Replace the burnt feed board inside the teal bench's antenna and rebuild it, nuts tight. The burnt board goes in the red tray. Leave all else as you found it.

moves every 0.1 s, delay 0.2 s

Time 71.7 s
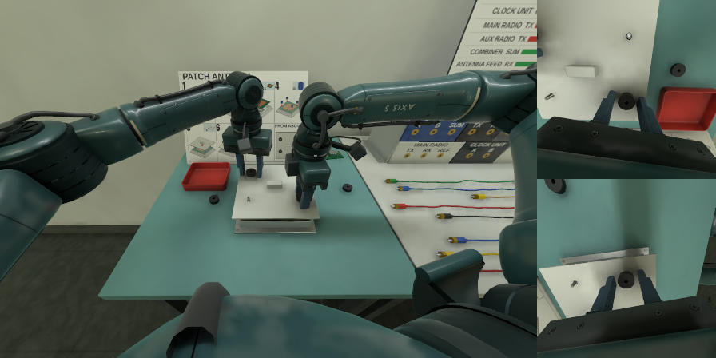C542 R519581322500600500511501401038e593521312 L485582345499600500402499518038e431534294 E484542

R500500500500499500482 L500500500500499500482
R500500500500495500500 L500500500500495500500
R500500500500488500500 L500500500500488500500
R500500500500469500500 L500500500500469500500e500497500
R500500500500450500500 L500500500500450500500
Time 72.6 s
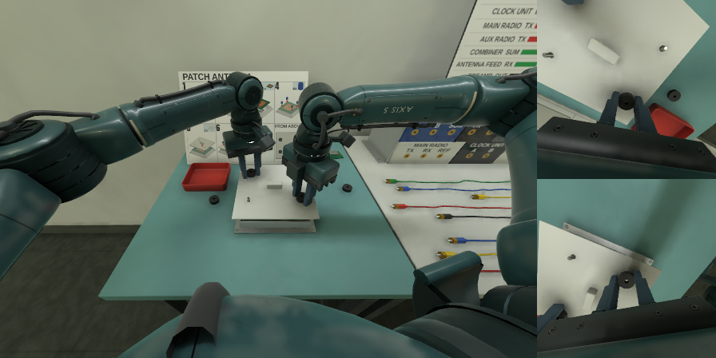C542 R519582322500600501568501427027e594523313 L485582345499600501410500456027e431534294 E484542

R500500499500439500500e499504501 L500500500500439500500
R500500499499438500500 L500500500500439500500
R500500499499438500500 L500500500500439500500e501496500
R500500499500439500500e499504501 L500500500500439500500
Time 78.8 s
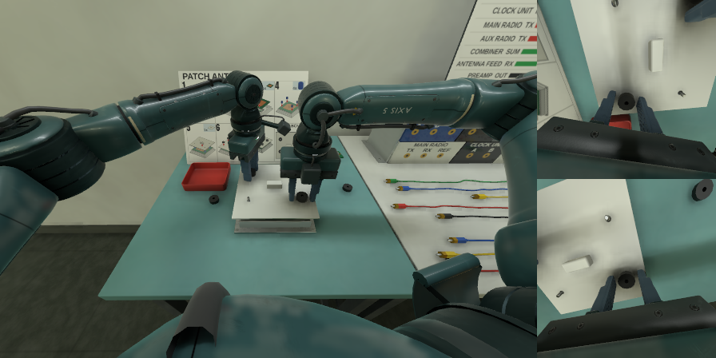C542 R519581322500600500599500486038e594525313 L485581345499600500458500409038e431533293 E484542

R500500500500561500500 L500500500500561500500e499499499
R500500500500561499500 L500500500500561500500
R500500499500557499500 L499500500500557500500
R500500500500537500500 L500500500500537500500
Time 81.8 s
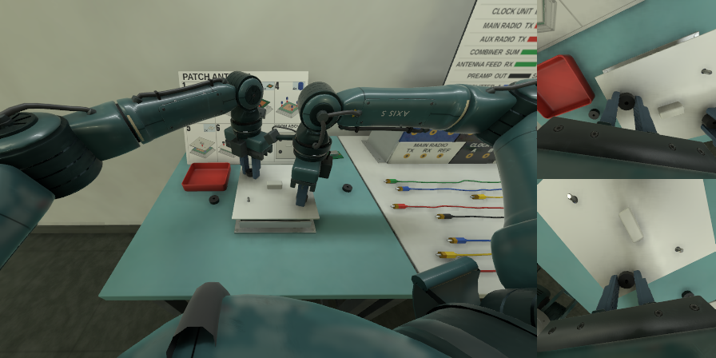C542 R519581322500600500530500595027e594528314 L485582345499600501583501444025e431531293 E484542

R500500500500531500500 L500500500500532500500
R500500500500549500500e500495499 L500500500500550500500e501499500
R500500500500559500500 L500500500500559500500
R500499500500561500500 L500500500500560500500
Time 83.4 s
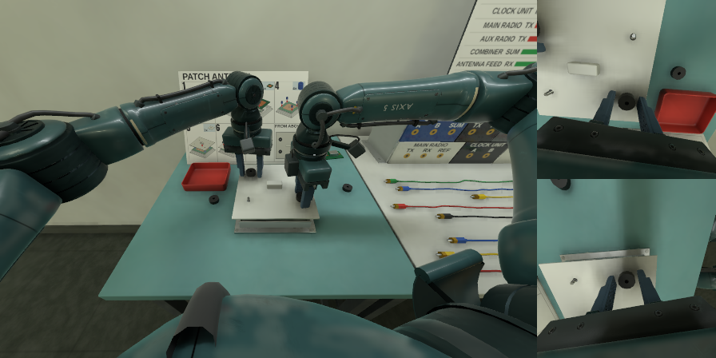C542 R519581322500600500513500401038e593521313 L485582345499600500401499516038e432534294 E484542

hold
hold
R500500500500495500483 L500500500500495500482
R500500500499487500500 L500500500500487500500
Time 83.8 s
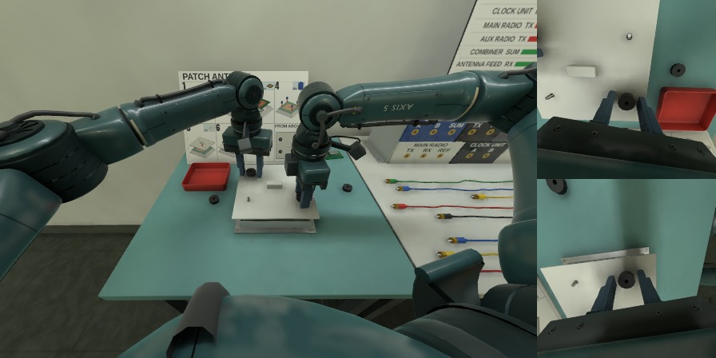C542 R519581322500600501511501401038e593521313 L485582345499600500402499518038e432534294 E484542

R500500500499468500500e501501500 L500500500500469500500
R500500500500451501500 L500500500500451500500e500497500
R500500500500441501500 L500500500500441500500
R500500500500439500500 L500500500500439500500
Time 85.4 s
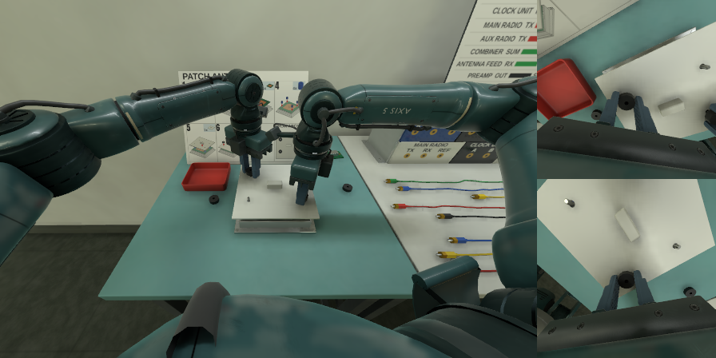C542 R519580322500600500532500595026e594527314 L485580345499600501582502442027e431530293 E484542

hold
R500499500 L500499500
R500492501500501500500 L499493500
R503486502500504500500 L497486499500499500500
R512486507500508500500 L486485496500497500500
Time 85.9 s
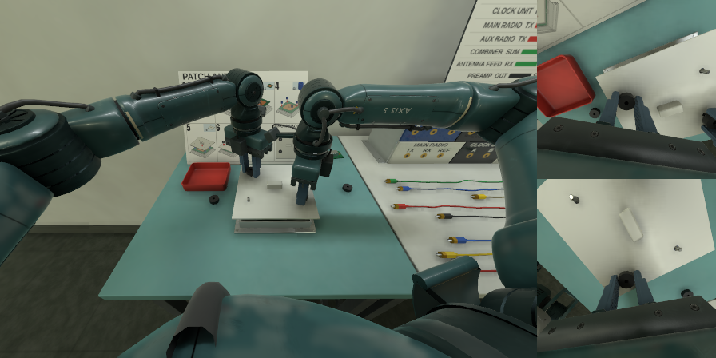C542 R519580322500600500530500595026e594527314 L485580345499600501583501444027e432530293 E484542

R523490513500513500500 L473489493500495500500
R533495520500517500500 L460494490500493500500
R540500523500520500500 L453498488499492500500e456498486
R542510524500522500500 L450501487499492500500e455499483
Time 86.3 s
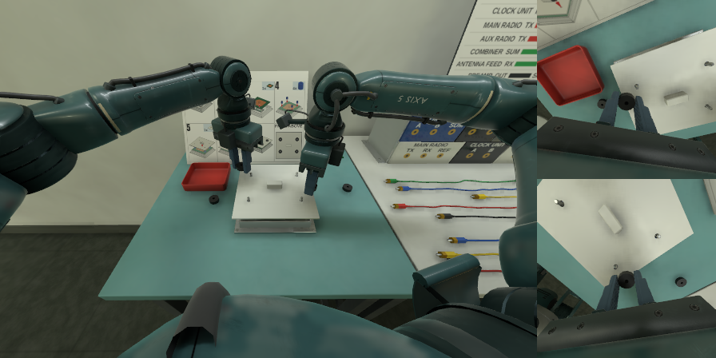C542 R525575326500600500543500590026e598526311 L478575343499600501586502449027e426528292 E484542

R539520522500522499500 L450502487499492500500e457502481
R529532516500521499500 L451510488500492500500e460505480
R517539510500519500500 L455519489500492500500
R508538505501513500500 L466531492500492500500
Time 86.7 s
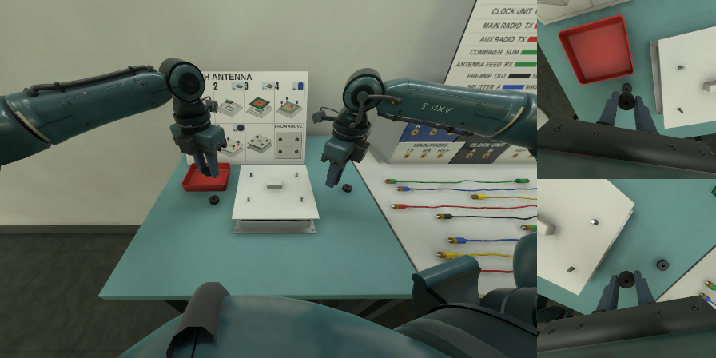C542 R542580335500600500569500573026e608531302 L457576337499600501591501459027e407528285 E484542

R503532502501508500500 L479538495500493500500
R501522500 L490539497499495501500
R500513500 L496532499500497501500
R500507500 L500522500500498500500
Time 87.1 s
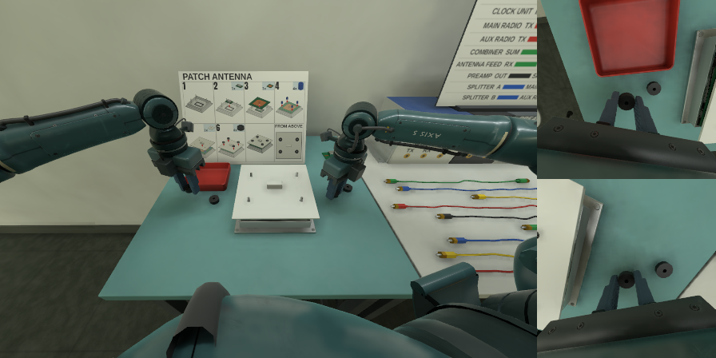C542 R545595337500600500580500559026e611536300 L444589334499600501595501469027e395534278 E484542

R499504500 L500514500
L500507500
L500504500
hold
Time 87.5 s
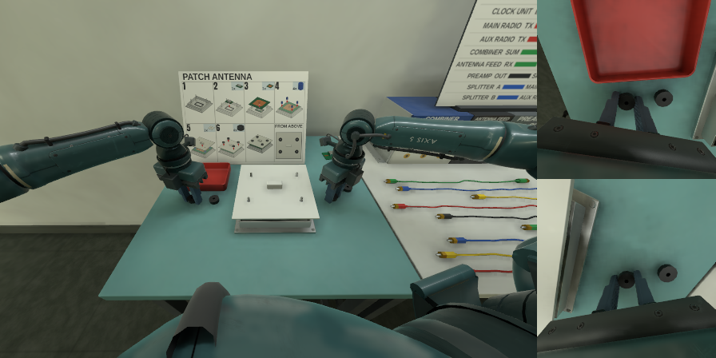C542 R545598337500600501580500559026e611537301 L444598334499600501596501472027e395540278 E484542

hold
hold
R500500500
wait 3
R500500500500500500517 L500500500500500500529
hold
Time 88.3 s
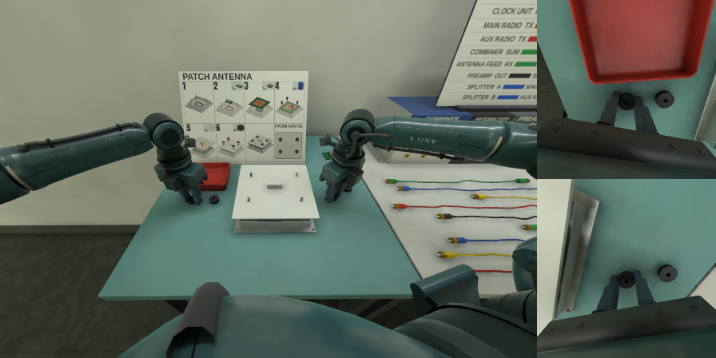C542 R545598337500600501580500560026e611537300 L444598334499600501596501471027e395540278 E484542

L500499500
hold
hold
hold
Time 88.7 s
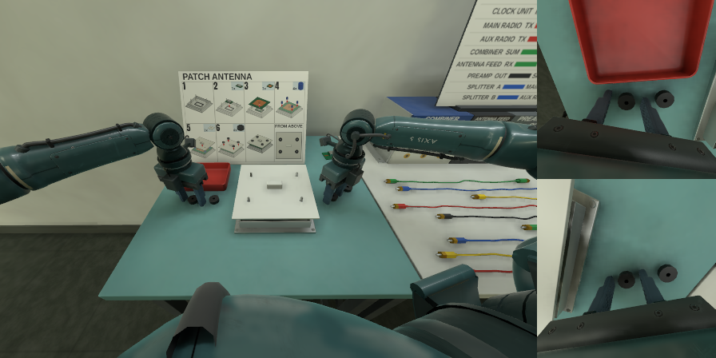C542 R545598337500600501580500560043e611537300 L444598334499600501596501471054e395540278 E484542

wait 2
R500498500 L500496500
R500493500 L500487500
R500486500 L501477500
R500479500 L503467500500498500500
R500475500 L510461500500495500500
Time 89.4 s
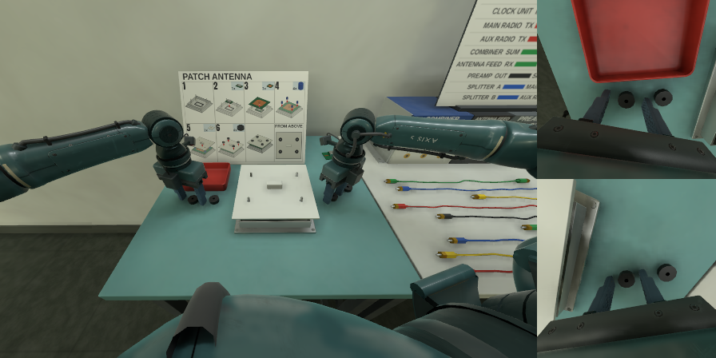C542 R545597337500600501580500560043e611537300 L444596334499600501596501471056e395539278 E484542

R500475500 L523461500500494500500
R500479500 L536469499500494500500e524480514
R500484500 L546482499500494500500
R500489500 L551492499500493500500
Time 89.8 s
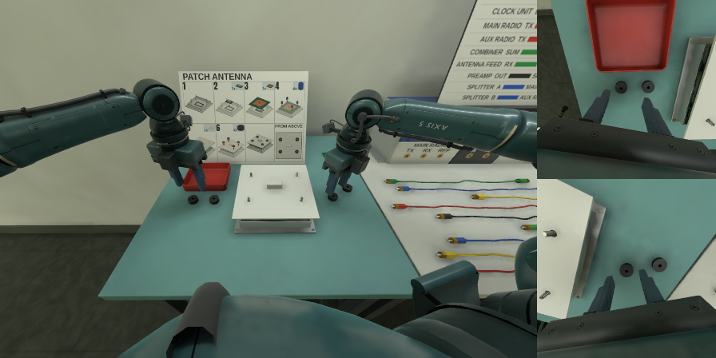C542 R545587337500600501580500560043e611534300 L449581334499600501597501477056e398532280 E484542

L553498499500493500500
L553499499500494500500
L553500499500494500500
L553500499500493500500e543496512
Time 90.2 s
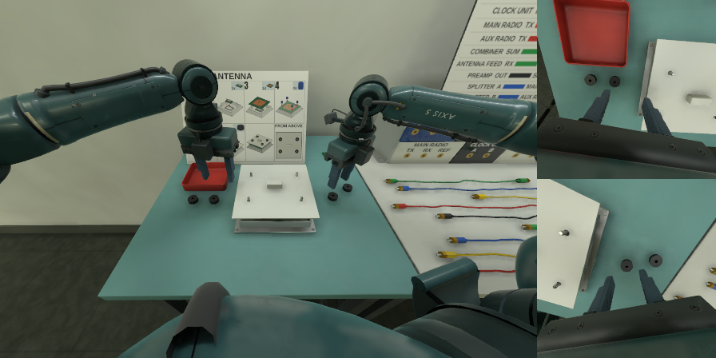C542 R545582337500600501580500560043e611533300 L469575333499600501599501486056e411528287 E484542

L552501499500494499500e542497509
L546503499500494499500e538499506
L534510499500495500500
L522515499501496500500
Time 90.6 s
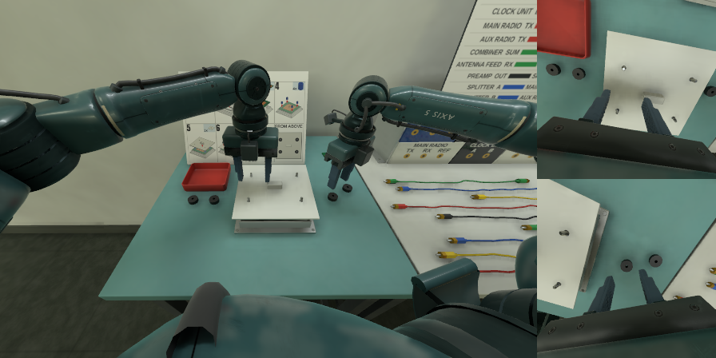C542 R545582337500600501580500560043e611533300 L491576333499600501600501496056e430527292 E484542

L510515499
L502511500
L499506501
L500503500
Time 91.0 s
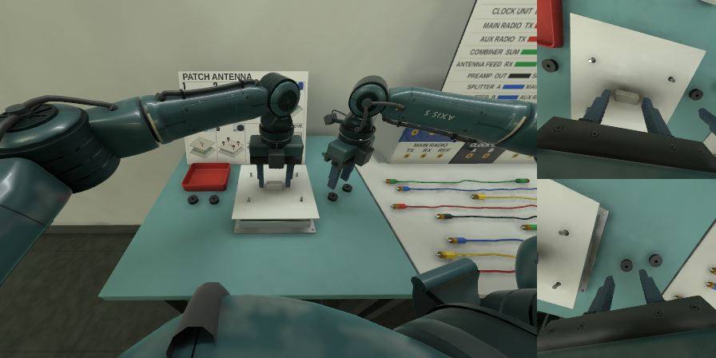C542 R545582337500600501580500560043e611533300 L502581333499600501600501501056e439530294 E484542

L500501500
hold
hold
R500500500500500500492 L500500500500500500477
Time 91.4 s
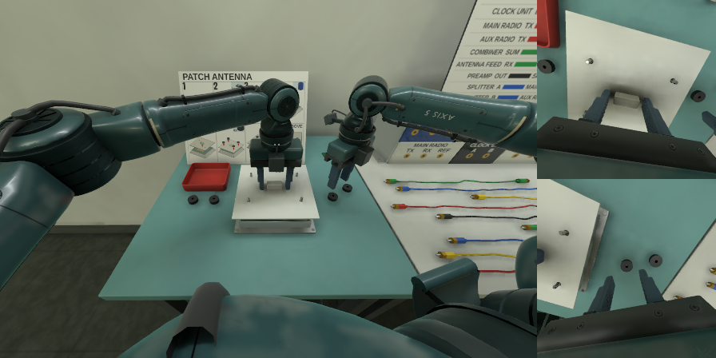C542 R545582337500600501580500560043e611533300 L501582333499600501600501501056e438531294 E484542

hold
hold
hold
hold
hold
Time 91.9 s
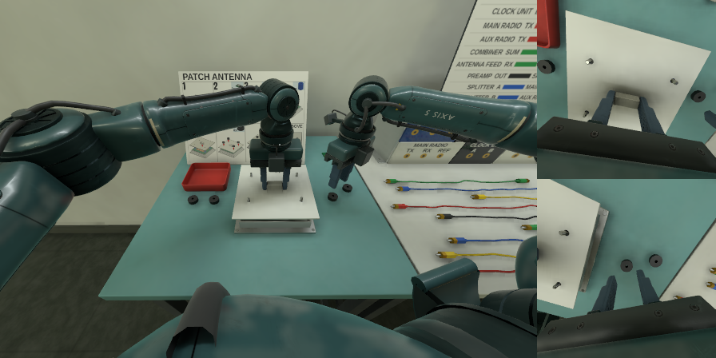C542 R545582337500600501580500560035e611533300 L501582333499600501600501501040e438531294 E484542

L500500500500500500493
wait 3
L500497500
L500490500
R499496501500502500500 L497481499
R497488501500507500500 L491476495
R490483503500512500500 L480478489
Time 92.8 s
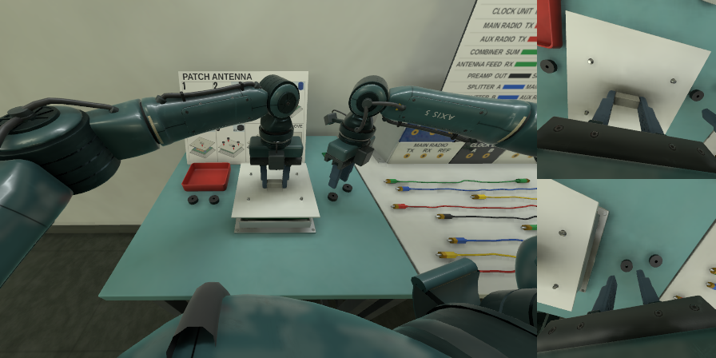C542 R545582337500600501580500559035e611533300 L501580333499600501600501501039e438530294 E484542

R478484506500517500500 L466487482e461492493
R466490510500521499500 L456495477e450496489
R456495513500524499500 L451499474499500500500e447498485
R454502513500525500500 L451500474
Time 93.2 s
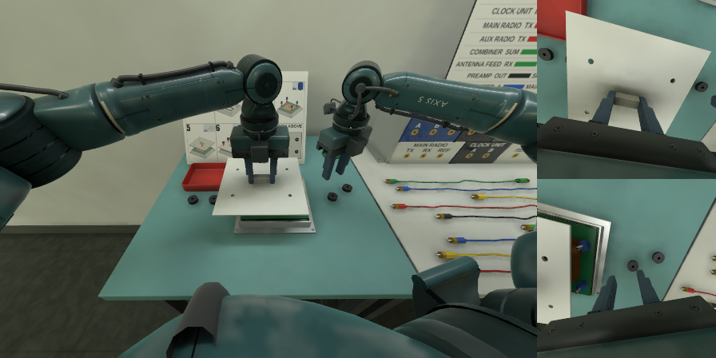C542 R539576339500600500591500542035e607531304 L491573327499600502600501501039e429526292 E484542

R458509511500525501500e465493522 L452500474
R469517508500521500500 L452500474
R484524504501513500500 L452499473
R495526501 L452503474
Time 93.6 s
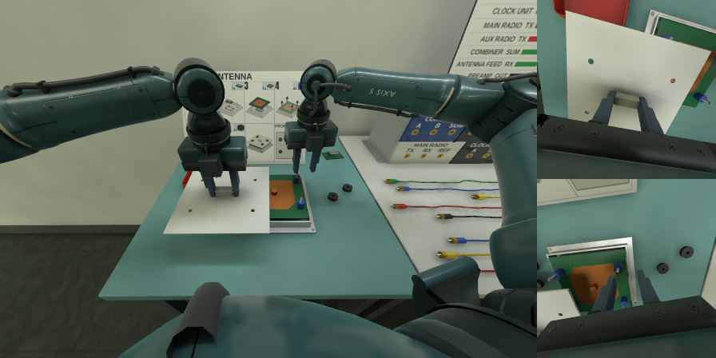C542 R521578344500600500600500508035e592527315 L471573316499600502600501501039e407526285 E484542

R500520500 L455511475e460508467
R501512500 L461522479e466511469
R501506500 L474536486e478517479
L487542492
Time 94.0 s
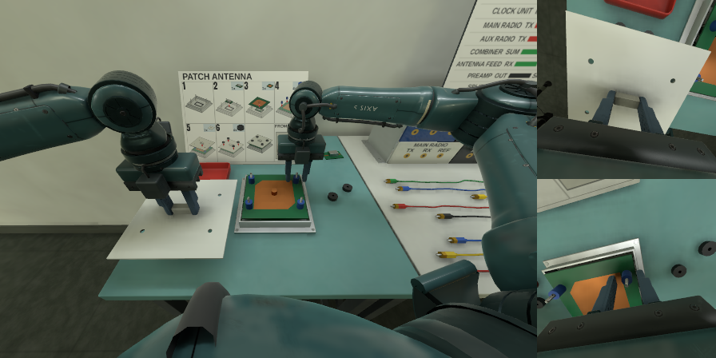C542 R518587345500600501600500501035e588530317 L452576306499600501600501501039e389529272 E484542

R500501500 L495540497
L499531499
L500521500
L500511500
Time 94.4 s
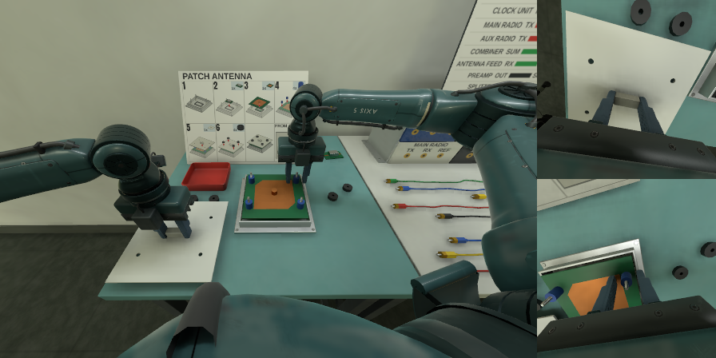C542 R519588345500600501600500501035e589530317 L447592303499600500600501501039e382536266 E484542

L500505500
L500502500
hold
hold
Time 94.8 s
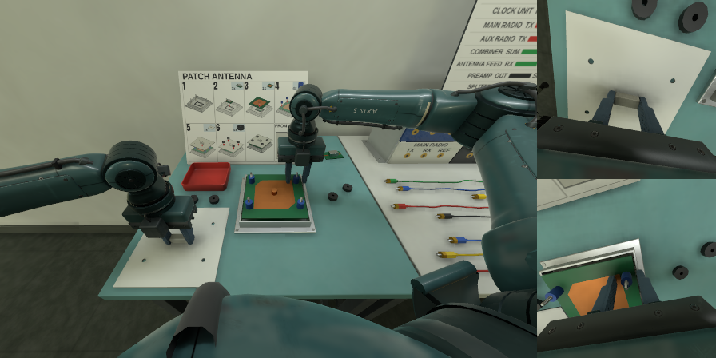C542 R519588345500600501600500501035e589530317 L447597303499600501600501501039e382540266 E484542

R500500500500500500477 L500501500500500500517
L500500500
hold
hold
hold
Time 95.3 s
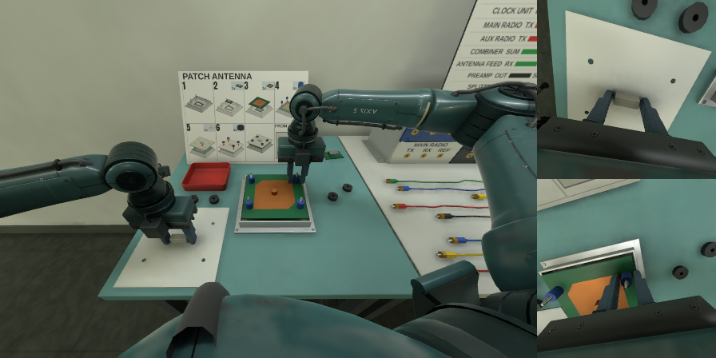C542 R518588345500600501600500501021e589530317 L447597303499600501600501501054e382540266 E484542

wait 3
L500496500
L500487500
R500497500 L501476500
R500489500 L504465502
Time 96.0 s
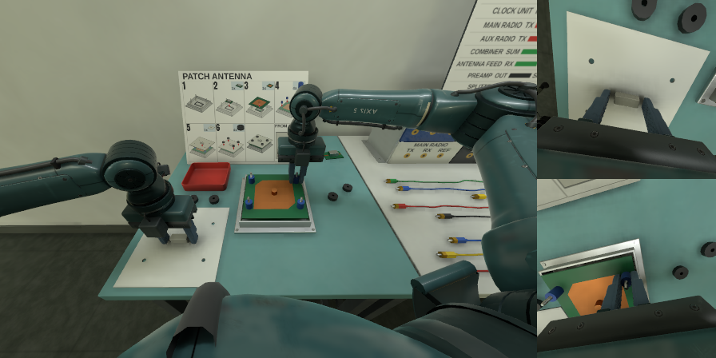C542 R519588345500600501600500501017e589530317 L447596303499600501600501501056e382539266 E484542

R500479501 L511461505
R502469501 L524463511e521477520
R510468503 L536472517
R529479509 L544484521
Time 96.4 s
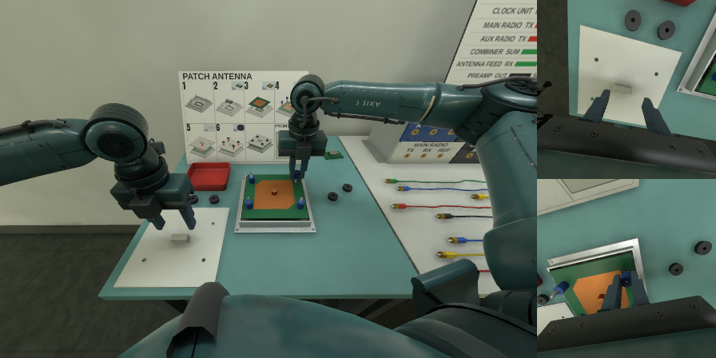C542 R519582345500600501600500501017e589529317 L450581304499600501600501501056e384534267 E484542

R545494513 L548495523
R551507514 L549499524
R545520512 L548502523
R534533510 L545507521e544500521
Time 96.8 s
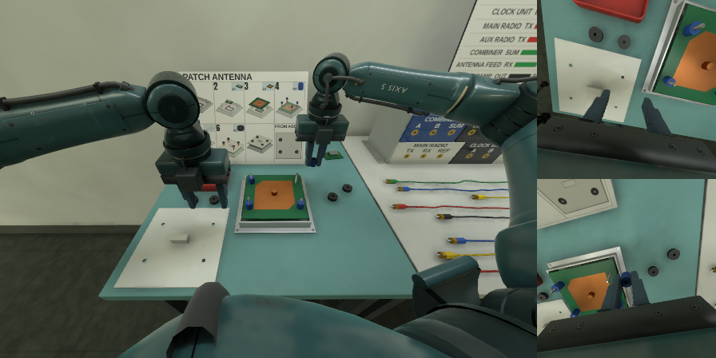C542 R532575348500600501600500501017e596527312 L468576313499600501600501501056e399528280 E484542

R522541506 L536515517e535503515
R511540503 L520524510
R503532500500500500500e502508499 L506528503
R499521500e499502501 L500523500
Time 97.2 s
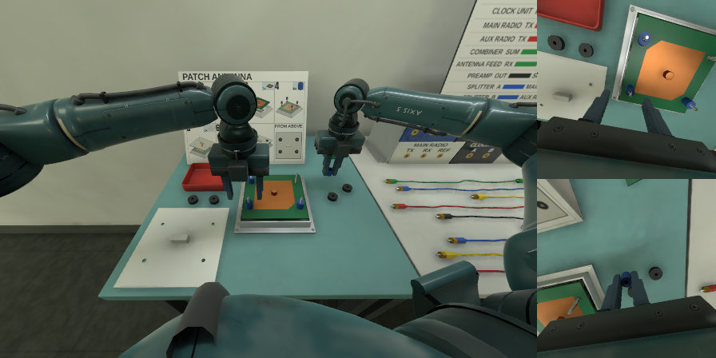C542 R545589352500600500600500501017e604533307 L485580321499600501600501501056e417528289 E484542

R499512500e499501501 L499514500
R500506500 L500507500
R500503500
R500501500
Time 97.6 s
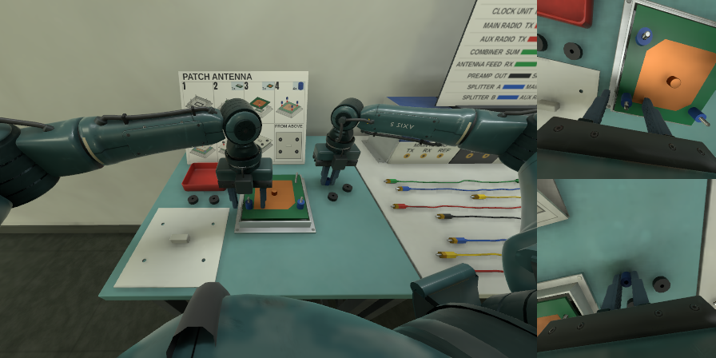C542 R545597352500600500600500501017e605535307 L486588322499600501600501501056e418533290 E484542

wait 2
R500501500500500500519 L500500500500500500460
L500500500500500500460
L500500500500500500460
L500500500500500500468
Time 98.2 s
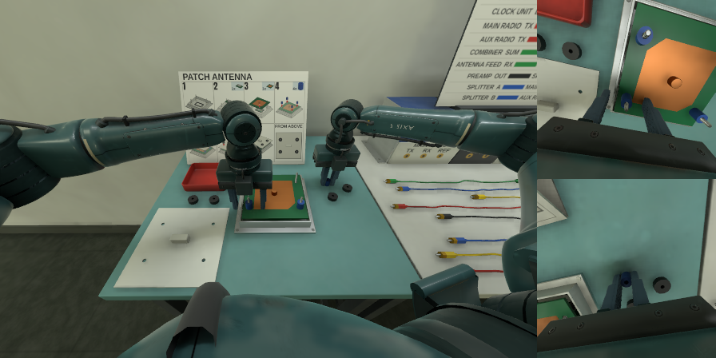C542 R545597352500600501600500501017e605536307 L486588322499600501600501501054e418533290 E484542

R500499500
hold
hold
hold
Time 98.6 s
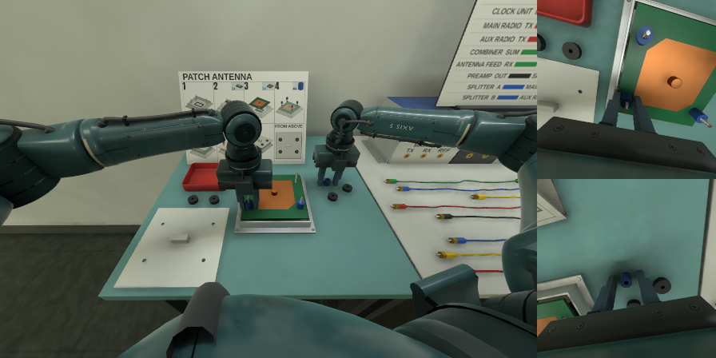C542 R545598352500600501600500501036e605536307 L486588322499600501600501501018e418533290 E484542

L500500500500500500495
hold
R500496500
R500487500
R499477499 L500497500
R498467498 L499491500
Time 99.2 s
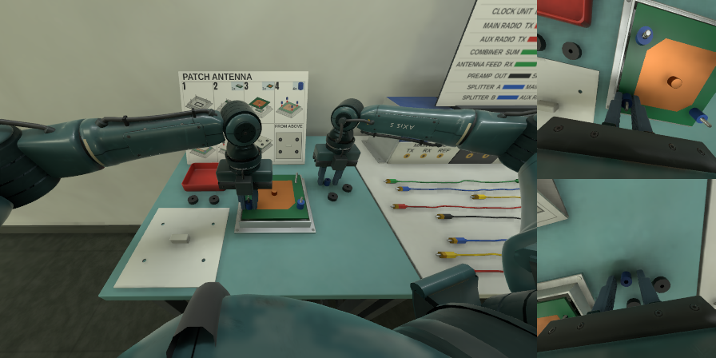C542 R545596352500600501600500501036e605536307 L486588322499600501600501501017e418533290 E484542

R493462492 L499482500
R485462483 L500473500
R477469473 L500471494
R470481466 L498477478
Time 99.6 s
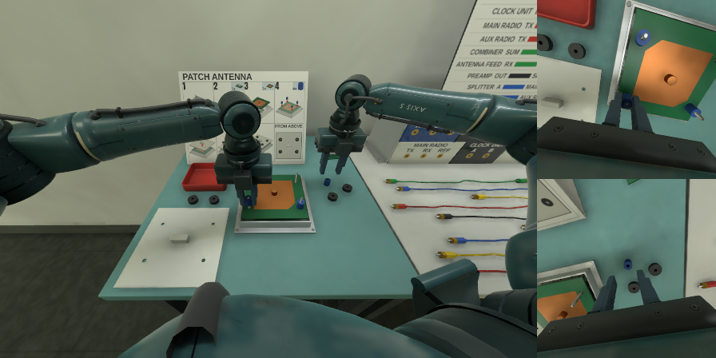C542 R543582350500600501600500501036e605532306 L485583322499600501600501501017e418531290 E484542

R467492462e488491508 L496486463
R466498460e486490509 L495495454499500500500e484492492
R467502461e483491511 L496504451
R469507464 L496515453
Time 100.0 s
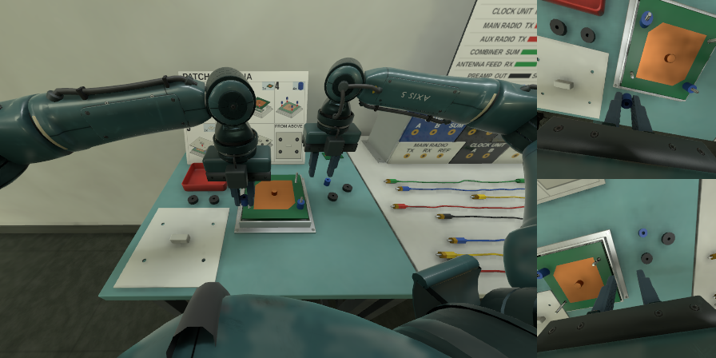C542 R531575335500600501600500501036e601528308 L485575311499600502600501501017e415527288 E484542

R476515472 L497526461
R487524485 L498536473
R496527495 L499539484
R500521500 L500535493
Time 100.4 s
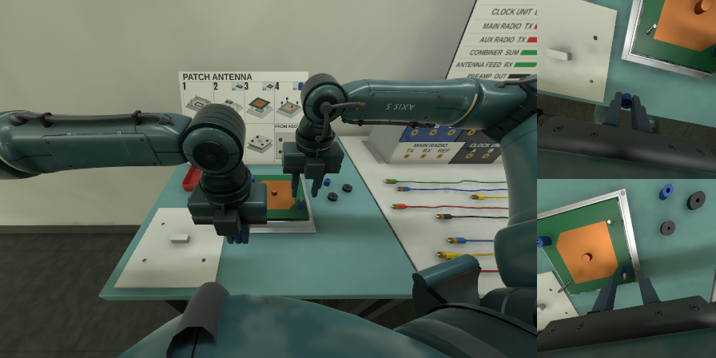C542 R519580322500600501600500501036e594526313 L483582293499600501600501501017e410527286 E484542

R500513500 L500527498
R500506500 L500519500
R500503500 L500511500
L500505500
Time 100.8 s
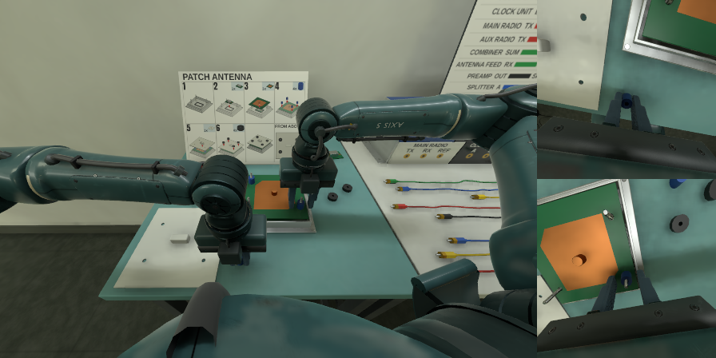C542 R519588322500600501600500501036e594530314 L483596291499600501600501501017e409535287 E484542

L501502500
hold
hold
hold
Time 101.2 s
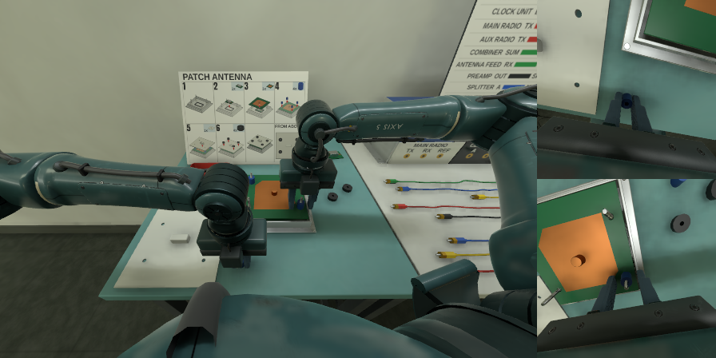C542 R519588322500600501600500501036e594530314 L483598291499600501600501501017e409537287 E484542

R500500500500500500476 L500500500500500500519
hold
hold
hold
hold
